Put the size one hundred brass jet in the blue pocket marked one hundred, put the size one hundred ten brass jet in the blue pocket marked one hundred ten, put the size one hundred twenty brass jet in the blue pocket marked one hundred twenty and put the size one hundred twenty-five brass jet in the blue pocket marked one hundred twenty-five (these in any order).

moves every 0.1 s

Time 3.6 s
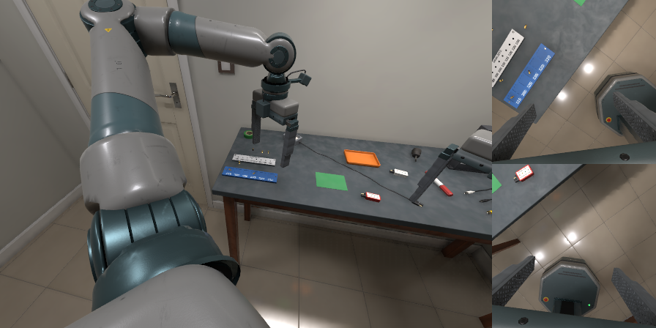C540 R604581309500600500555500416128e627514227 L518585371500600500555500416128e433507373

R500499498 L499499499500500500489
L497501503500498500500
L494505509500494500479
R499499499 L488513522500489500500
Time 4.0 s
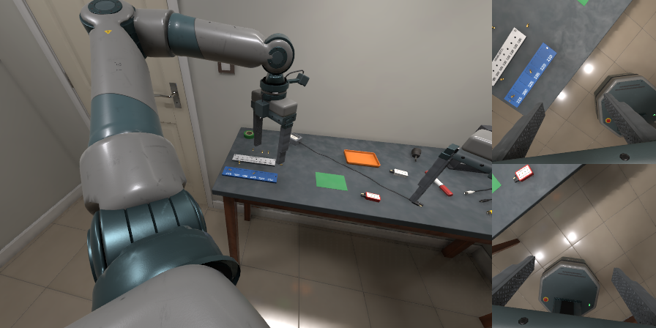C540 R604581309500600500555500416128e627514227 L517586373500600500557500418099e433508373

L482522536500485500482
L476530548500482500500
L472535554501480500481
L471538556501480500500
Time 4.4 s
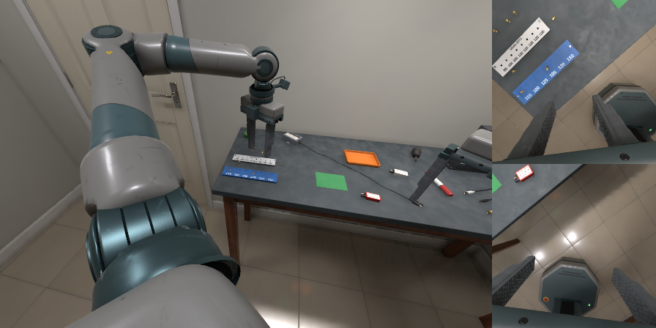C540 R604581309500600500555500416128e627514227 L510595387500600499572499430062e427519374

L471540556501480500482e484548505
L471543555501480500500e489547505
L471545555501479501482e492541504
L471547554501479501500
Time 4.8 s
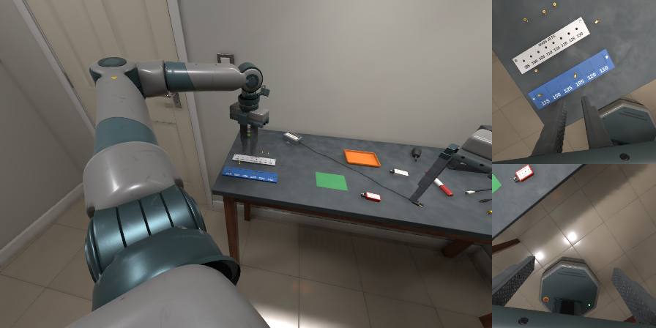C540 R604581309500600500555500416128e627514227 L502608405501600499585499447026e422534376

L472550552501479501500
L474553548501479501500
L476555543502480500500
L481550534502482500500
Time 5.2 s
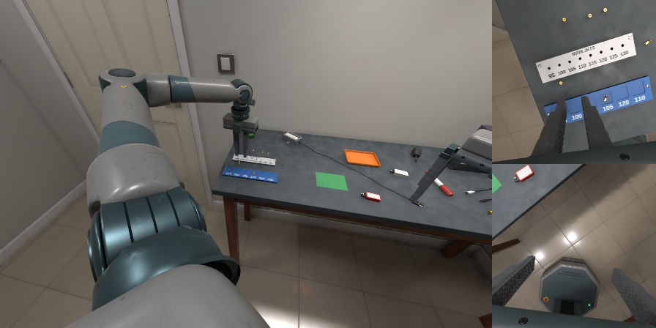C540 R604581309500600500555500416128e627514227 L494625420500600498595499467026e422540377

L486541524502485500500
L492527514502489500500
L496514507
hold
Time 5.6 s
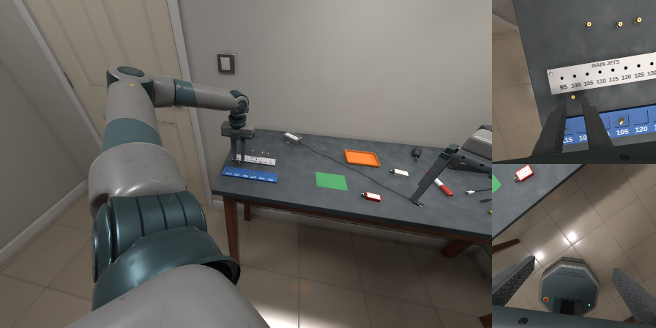C540 R604581309500600500555500416128e627514227 L492634425500600500598500478026e425539378

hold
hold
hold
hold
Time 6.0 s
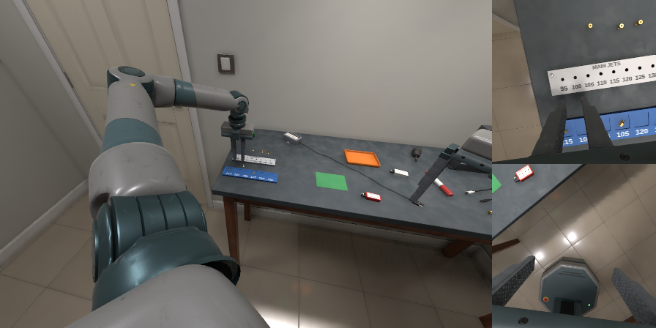C540 R604581309500600500555500416128e627514227 L492634425500600500598500479026e425539378

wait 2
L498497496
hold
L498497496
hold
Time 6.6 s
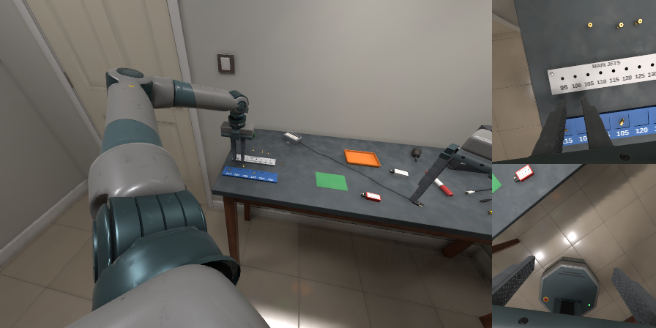C540 R604581309500600500555500416128e627514227 L492634425500600500598500479026e425540378

hold
hold
L504494494500492500500
L509491490500485500500
L514495487500478500500
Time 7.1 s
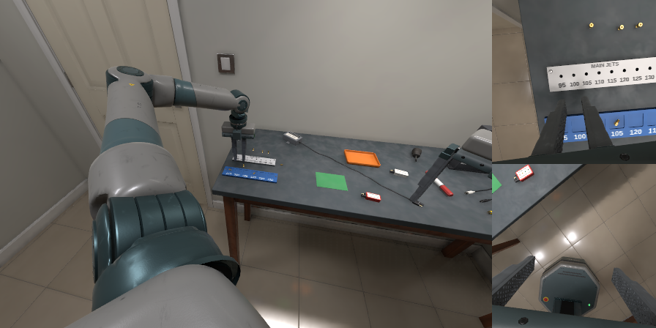C540 R604581309500600500555500416128e627514227 L493633423500600500599500488026e425539378

L515501486499477500500
L511504489499482500500
hold
hold
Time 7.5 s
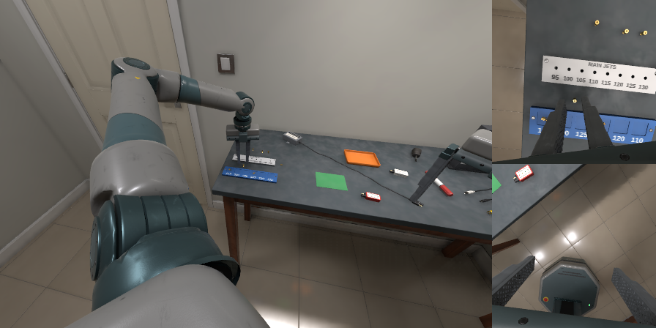C540 R604581309500600500555500416128e627514227 L497634421500600499600500506026e429535379

hold
hold
hold
L500506500501495500500
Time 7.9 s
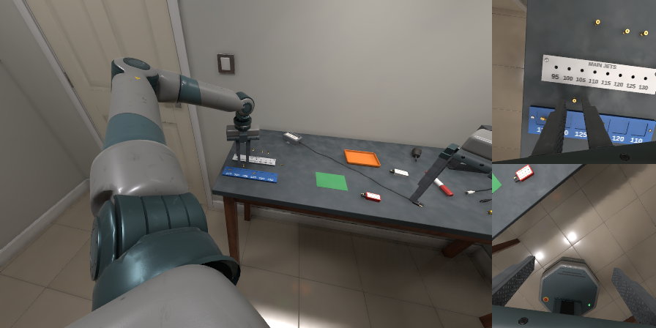C540 R604581309500600500555500416128e627514227 L497634421500600499600500507026e429535379

L500513501501490500500
L499515501501490500500
L499513500
hold
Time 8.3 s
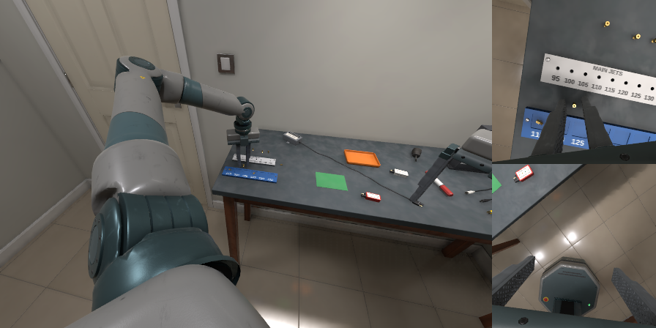C540 R604581309500600500555500416128e627514227 L497639421500600500599500516026e431535380

hold
hold
L499499498500500500474
hold
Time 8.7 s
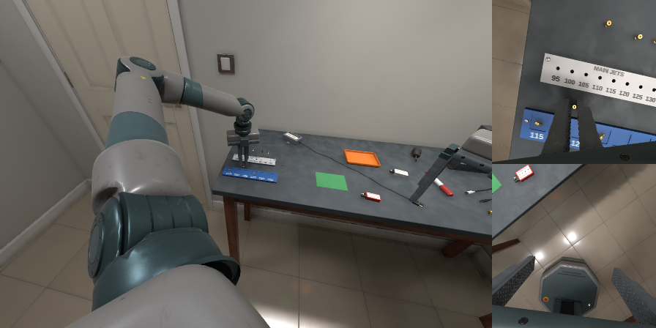C540 R604581309500600500555500416128e627514227 L497640421500600500599500516005e431535380

hold
hold
L499496499
L499488499
L499479499
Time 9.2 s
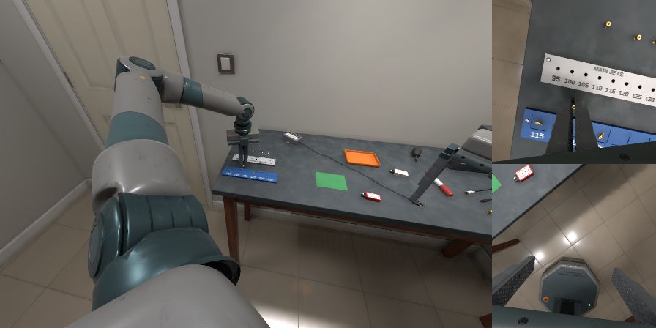C540 R604581309500600500555500416128e627514227 L497638421500600500599500516005e431535380

L499479498
hold
hold
hold
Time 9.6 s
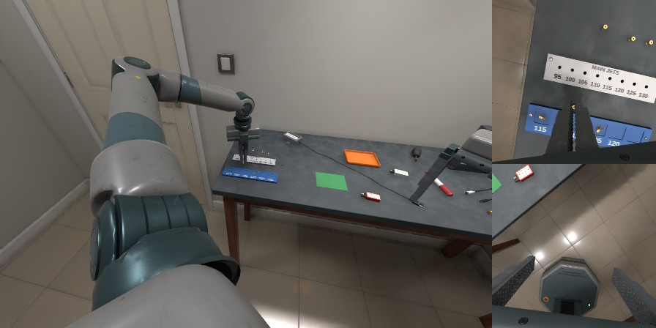C540 R604581309500600500555500416128e627514227 L497634421500600500599500516005e429534379

hold
L495492493
L491488487
L488490481e475520491
L487497478e481510492
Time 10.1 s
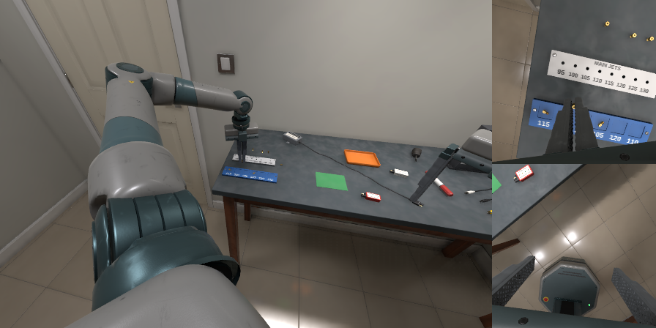C540 R604581309500600500555500416128e627514227 L495632419501600500599499516005e424539378

L487504476e488492493
L487508478e492486494
L490511483e493497496
L493514489e495512499
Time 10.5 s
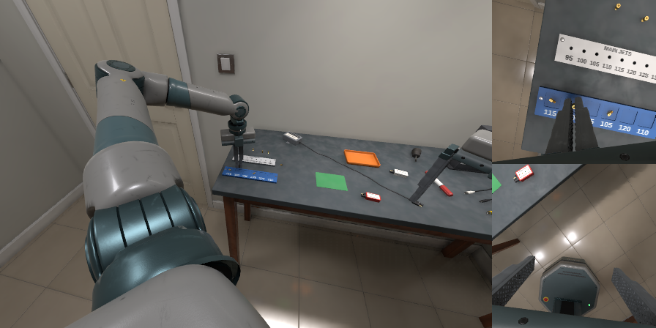C540 R604581309500600500555500416128e627514227 L492634413500600500599500516005e421535376

L496513494e496515500
L498510497e498516501
Le500510501
hold
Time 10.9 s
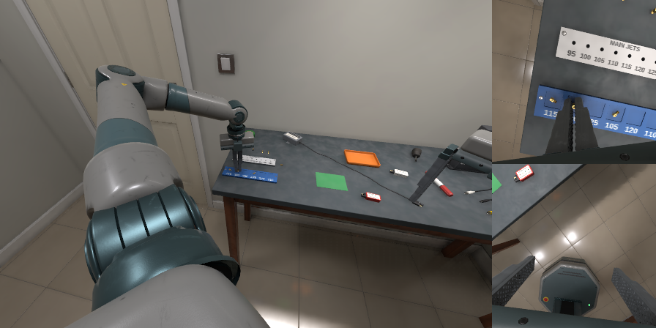C540 R604581309500600500555500416128e627514227 L491638412500600500599500516005e421538376

hold
L499499498
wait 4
L499500499
hold
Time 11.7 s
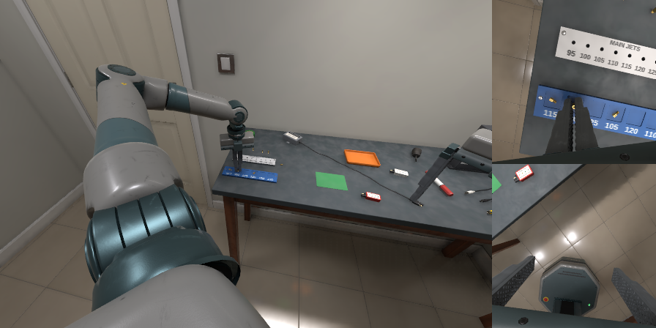C540 R604581309500600500555500416128e627514227 L491638412500600500599500516005e421538376

hold
L499500499500500499514
hold
hold
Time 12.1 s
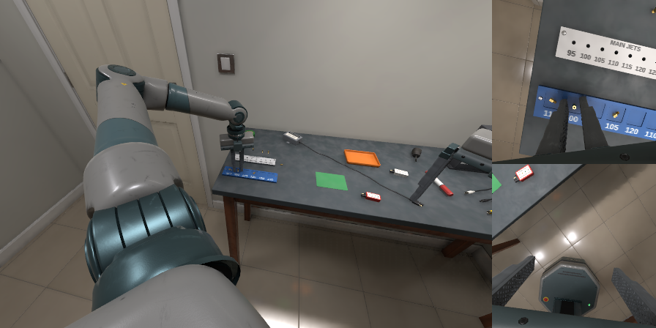C540 R604581309500600500555500416128e627514227 L491638412501600500599500516019e421538376

L499498499
hold
L499493498
L499486499
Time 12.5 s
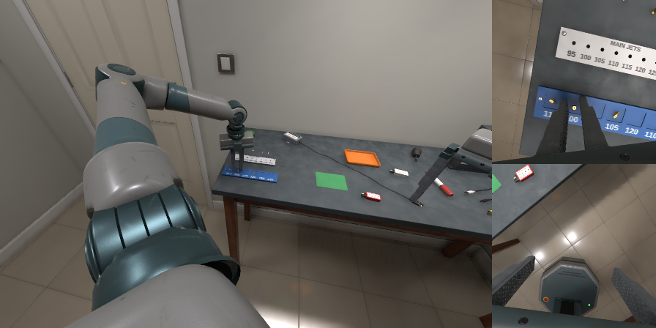C540 R604581309500600500555500416128e627514227 L491638412501600500599499516019e421537376

L501483503
L505484509e499521502
L507487515e497548503
Re500502503 L507489518e498579502
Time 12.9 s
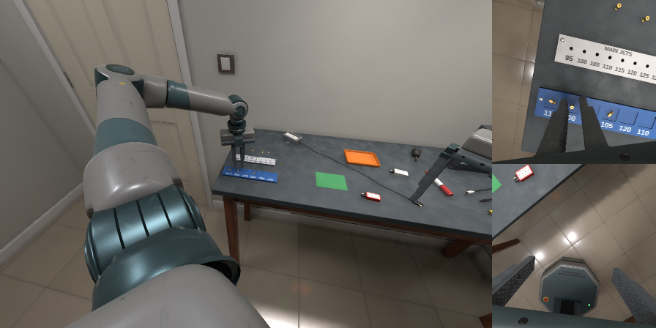C540 R604581309500600500555500416128e627514227 L492634415501600500599499516019e420540376

L506490520e503588501
L507492523501501501500e514591501
L509494527501502501500
L514495531501504501500
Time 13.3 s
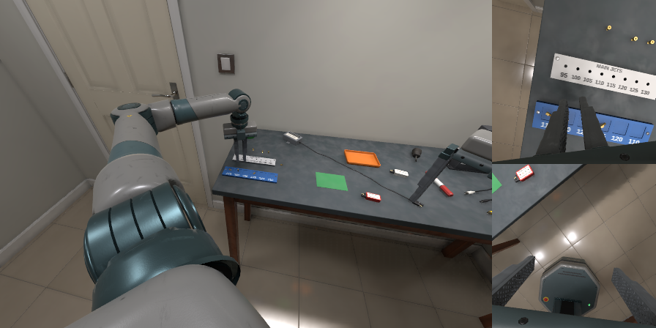C540 R604581309500600500555500416128e628514227 L495631422501600500599499515019e422565376

L518496537501506501503
L522498546501509501500e559543513
L525501552501512500500
L526504555501514500500
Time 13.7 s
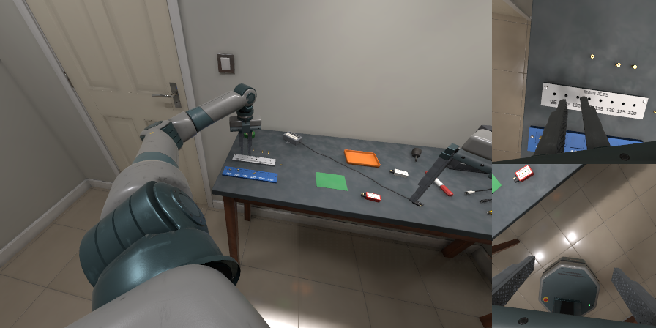C540 R604581309500600500554500416128e628514227 L501631436501600499600499507022e437579380

L525506553501514501500
L520507543502513501500
L514507530502510501503
L508504517
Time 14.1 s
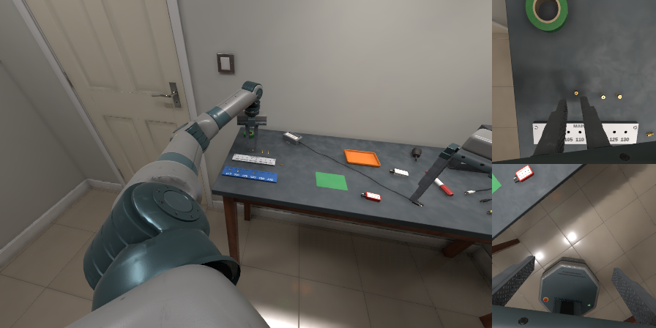C540 R604581309500600500555500416128e627514226 L507634450501600499600499494025e456581383

hold
hold
hold
hold
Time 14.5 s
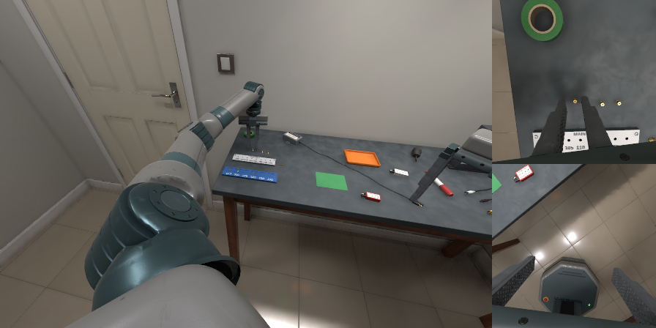C540 R604581309500600500555500416128e627514227 L508634452500600500600500491025e459581384

hold
hold
hold
L500506498
L500513498
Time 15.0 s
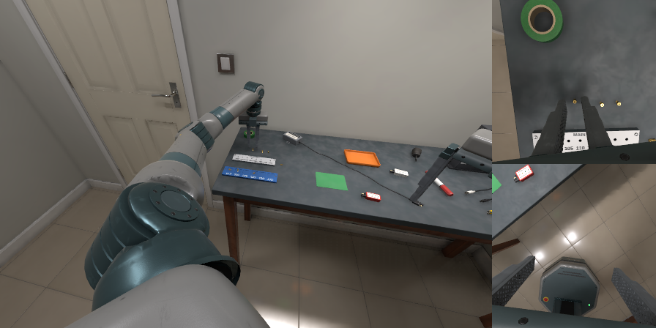C540 R604581309500600500555500416128e627514227 L508635452500600500600500491025e458581384

L500515498
L500513498
L500507499
hold
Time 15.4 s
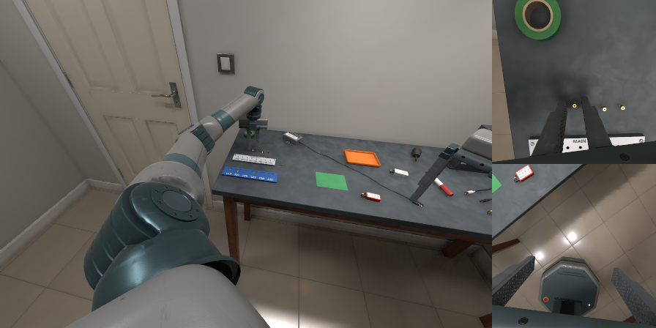C540 R604581309500600500555500416128e627514227 L509639452500600500600500491025e459583383

hold
L500499498500500500475
hold
hold
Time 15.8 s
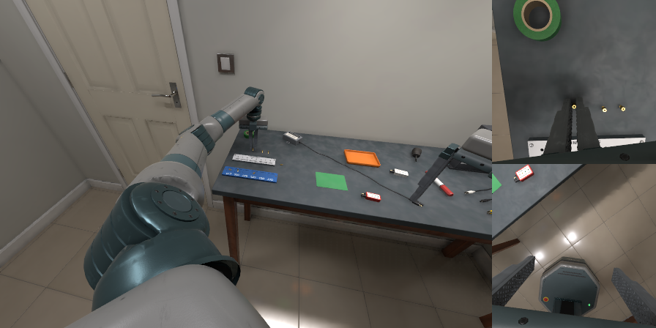C540 R604581309500600500555500416128e627514227 L509640452500600500600500491005e459583383

hold
L499496499
L499487499
L499479499
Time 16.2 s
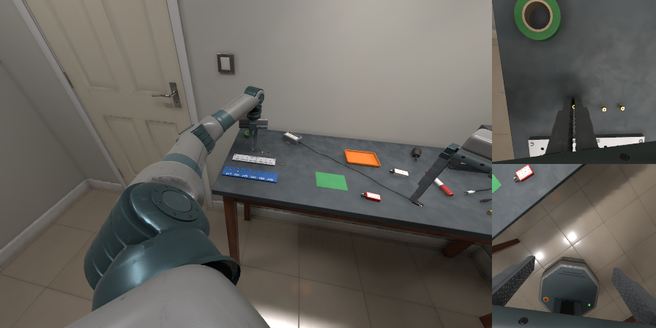C540 R604581309500600500555500416128e627514226 L509638452500600500600500491005e459583383

L499479498
hold
hold
hold
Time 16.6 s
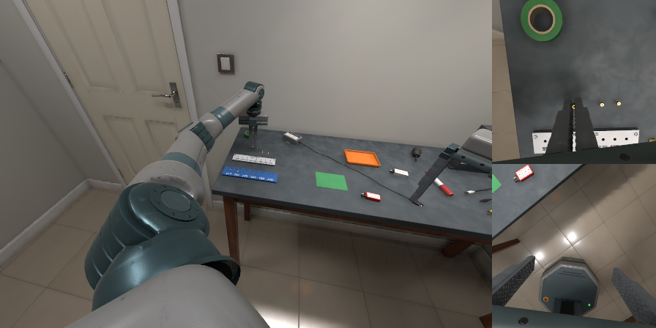C540 R604581309500600500555500416128e627514227 L508634452500600500600500491005e459581384

hold
hold
hold
L501498498
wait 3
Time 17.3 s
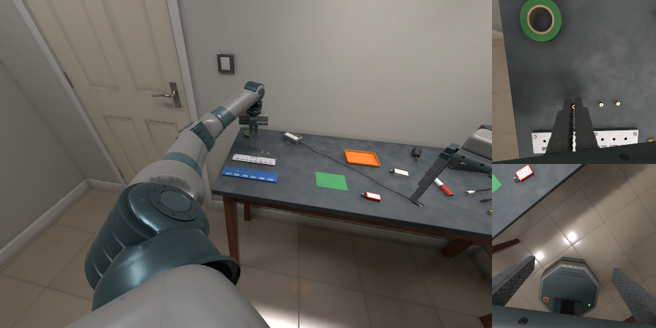C540 R604581309500600500555500416128e627514227 L509634452500600500600500491005e459581384

hold
L501495490500504500500
L503492480500509500500
L506489462501515500500
L508488446500518500500e468501494
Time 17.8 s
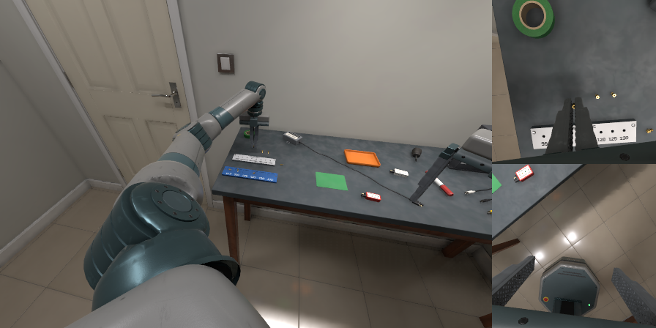C540 R604581309500600500555500416128e627514226 L510633448500600500599500484005e455581383

L510489433500521500500e461493494
L512492425499522500500e463490494
L513497421498523500500e468491494
L513502421498523500500
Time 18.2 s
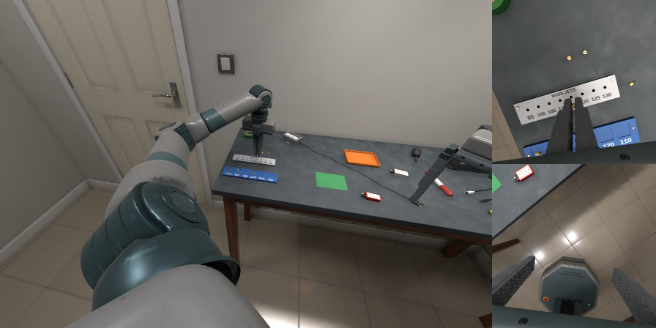C540 R604581309500600500555500416128e627514227 L514630427500600502593501462005e443579381

L512509429498523500500
L509513441498522500500
L506516459498518500500
L503516476499514499500
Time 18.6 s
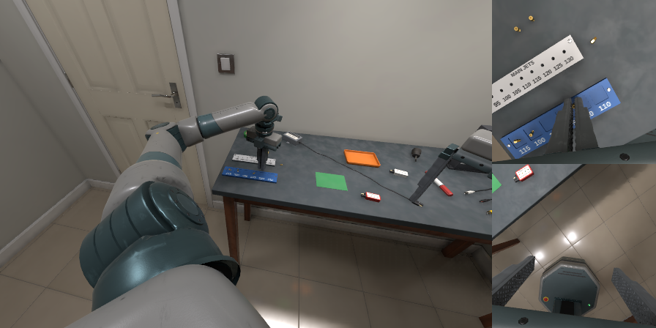C540 R604581309500600500555500416128e627514227 L517633410500600501583501444005e437579380

L501514488
L500510495
L500505498500502500500
hold
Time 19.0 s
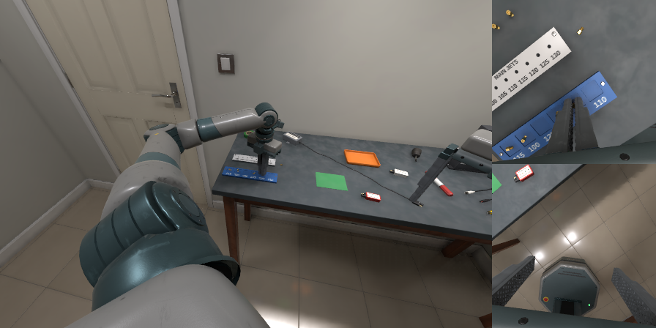C540 R604581309500600500555500416128e627514227 L517638406501600500577500436005e436580379

hold
hold
hold
hold
L500499498500500500514
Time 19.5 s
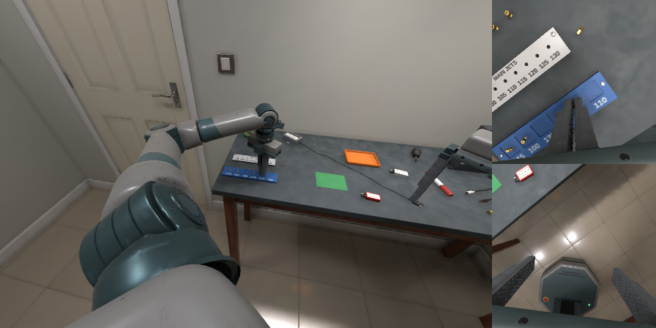C540 R604581309500600500555500416128e627514227 L517638406501600500576500436005e437580379

hold
hold
hold
L499496499
L499491499
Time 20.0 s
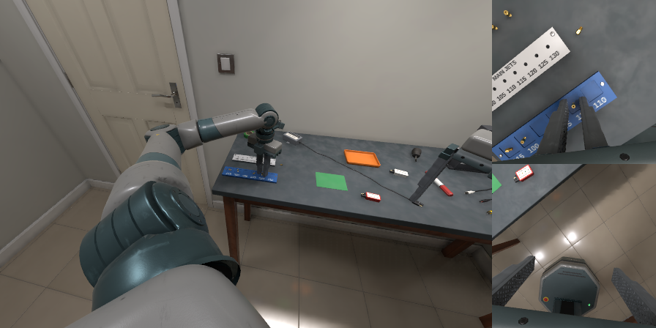C540 R604581309500600500555500416128e627514227 L518638406500600500576500436019e437580379

L500485504
L503479514
L507478527500502500500
L510482539500506500500
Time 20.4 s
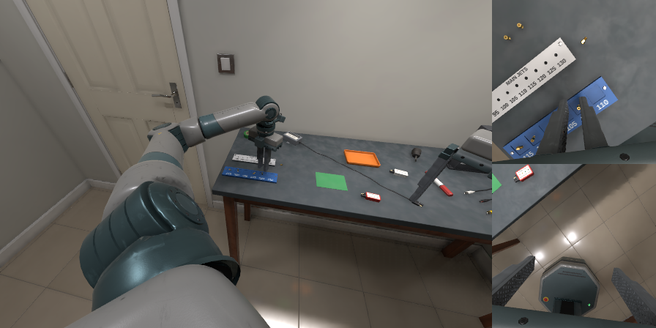C540 R604581309500600500555500416128e627514227 L519633411501600500576500435019e439579380

L512488548500511500503
L513493553500515500500
L514497555501518500500
L514500556501520500500
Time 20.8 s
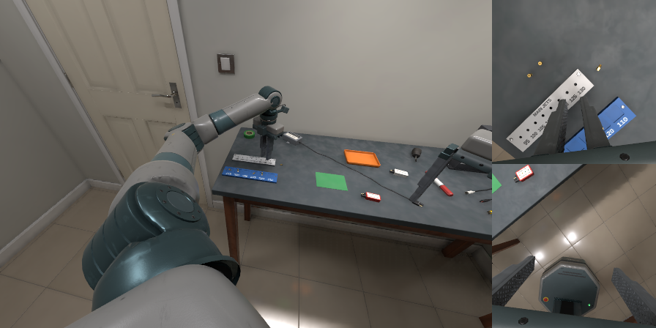C540 R604581309500600500555500416128e627514227 L523631427501600499565499424022e450581383

L513503554502521500500
L512506550502522500500
L510508541502520500503
L508508531502517500500
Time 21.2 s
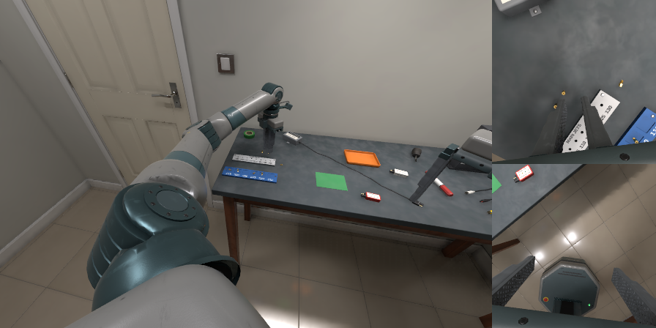C540 R604581309500600500555500416128e627514227 L526633442501600498547498412025e464580385

L504506519502512500500
L502503510502508500500
hold
hold
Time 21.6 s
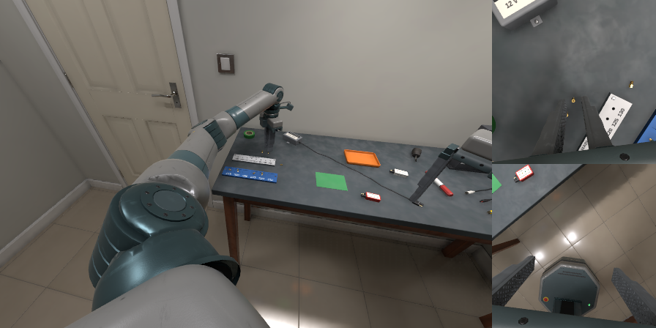C540 R604581309500600500555500416128e627514227 L527634446501600499539499408025e468579385

hold
hold
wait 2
L500505499
L500512499
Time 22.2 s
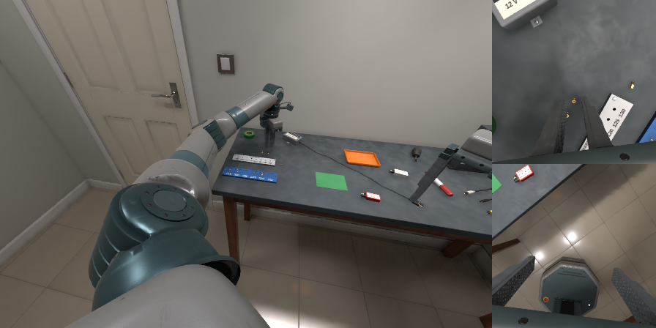C540 R604581309500600500555500416128e627514227 L527635447500600500538500408025e469579385

L501515499
L500513499
L500508499
hold
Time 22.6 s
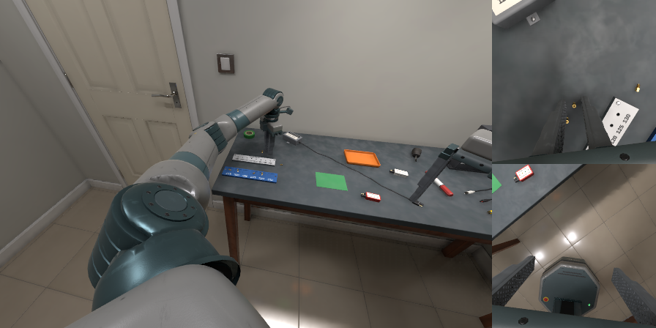C540 R604581309500600500555500416128e627514227 L527640447500600500539500408025e469581385

hold
L500499498500500500475
hold
hold
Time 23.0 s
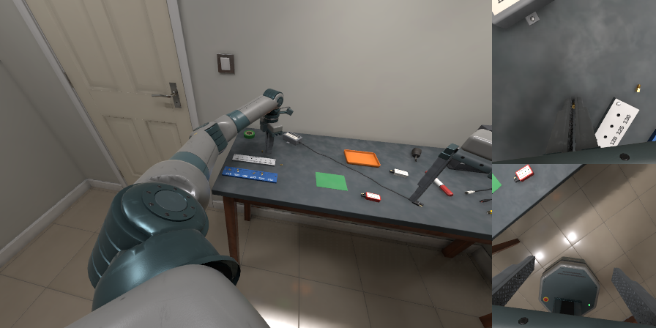C540 R604581309500600500555500416128e627514227 L528640447500600500538500408005e469582384

hold
L499496499
L499487499
L499479499
L499479498
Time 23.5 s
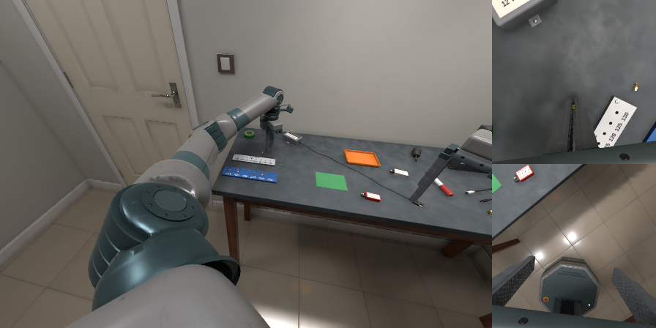C540 R604581309500600500555500416128e627514227 L527636447500600500538500408005e469581385

hold
hold
hold
hold
L500495491
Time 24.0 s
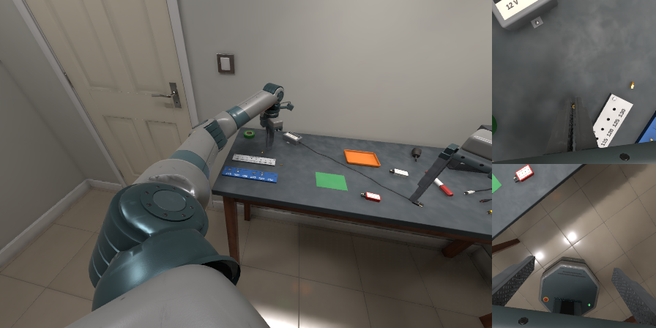C540 R604581309500600500555500416128e627514227 L527634447500600500538500408005e469579385

L499492482
L498489465
L498488449
L497489437
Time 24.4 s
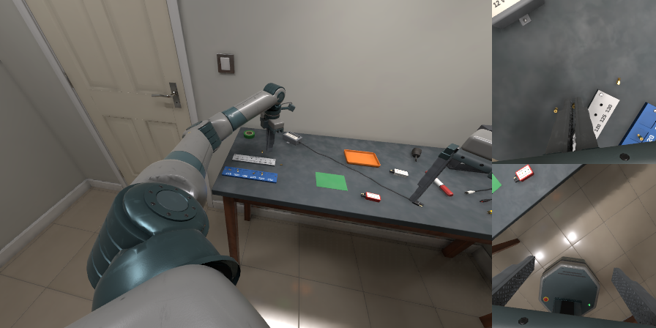C540 R604581309500600500555500416128e627514226 L527632439500600501539501408005e462581384

L497493429
L497498426e465504493
L497503426e469501494
L498509434e476503494
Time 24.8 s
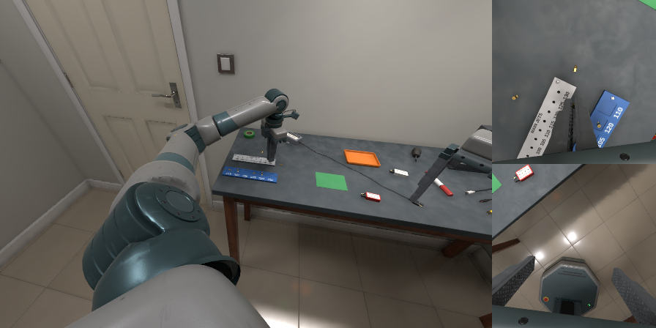C540 R604581309500600500555500416128e627514227 L527631418500600502539501408005e450582382

L498514446
L498516465
L499516480
L500513491
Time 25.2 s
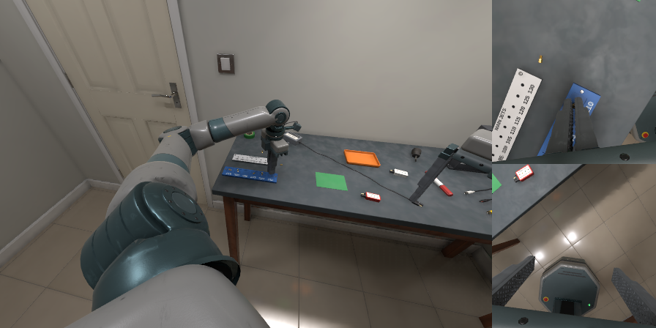C540 R604581309500600500555500416128e627514227 L526636405500600500538500408005e446583381

L500509496
L500505498
hold
hold
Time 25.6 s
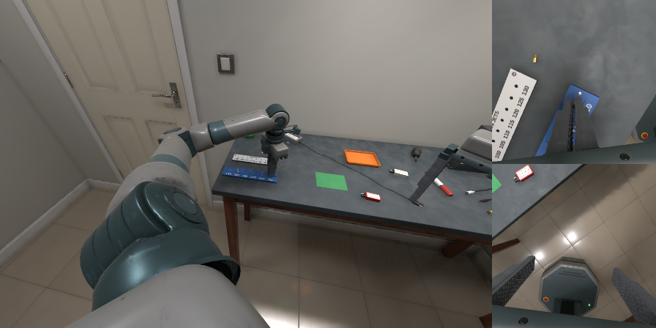C540 R604581309500600500555500416128e627514227 L526638404500600500538500408005e445584381

hold
hold
L499498499500500500519
hold
hold
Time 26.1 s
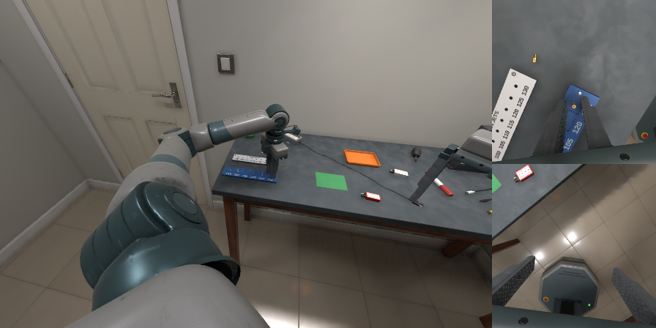C540 R604581309500600500555500416128e627514227 L526638404500600500538499408024e445584381

hold
L500495499
L500488499
L499482508501499500500
L496477525501498500500
